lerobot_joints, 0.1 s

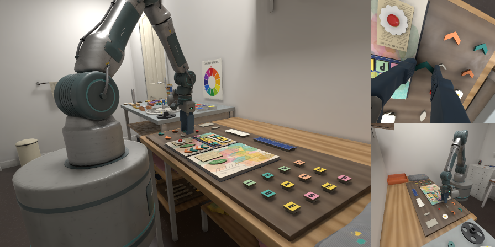R joints -45 32 117 18 27 11, 353 378 57, -5 16 -99, -30 94 16, 39. Torso joints 136. Camera 186 -606 319, 17 96 -23, 98 -19 -7
{"j1.pos": -45.3, "j2.pos": 31.9, "j3.pos": 117.4, "j4.pos": 18.3, "j5.pos": 27.2, "j6.pos": 11.5, "grip.pos": 43, "t1.pos": 135.6}

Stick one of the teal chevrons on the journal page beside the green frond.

{"j1.pos": -39.5, "j2.pos": 28.6, "j3.pos": 121.9, "j4.pos": 18.1, "j5.pos": 27.0, "j6.pos": 5.7, "grip.pos": 39, "t1.pos": 135.6}
